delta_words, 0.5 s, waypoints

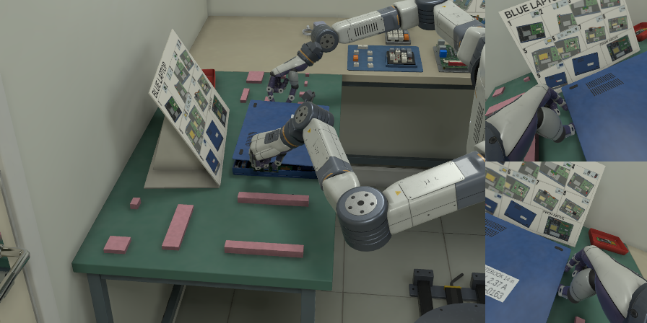R 80 885 1785, -14 94 -32, -98 -9 15, 16, tips 13 25 125, 14 69 125, 6 43 73, -10 40 65, -21 39 59. L 27 885 1437, -4 94 34, 99 9 -14, 16, tips 15 -24 124, 15 -68 125, 6 -43 74, -10 -40 66, -21 -39 59. Base. Camera 929, -2 52 85, 100 4 0

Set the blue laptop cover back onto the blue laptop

R down 12 near 1 tipaway 0 close 1t502500500i501499500m500500500r500500500l500500500 L right 1 down 12 away 2 tipaway 0 close 1t505499500i500499501m500500499r500500500l500500500 B500500500
